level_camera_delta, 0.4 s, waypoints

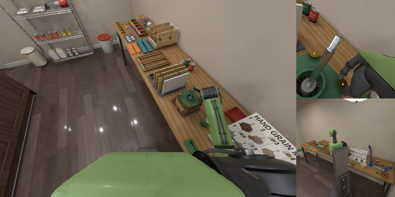R 381 605 365, 0 100 0, 78 0 63, 1, tips 5 35 124, 28 57 125, 6 45 68, -10 41 62. Base. Head 0 58. Camera 736, 0 85 53, 100 0 0

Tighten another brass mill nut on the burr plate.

R500499500500500500499t515514495i491487493m500500500r500500499 B500500500
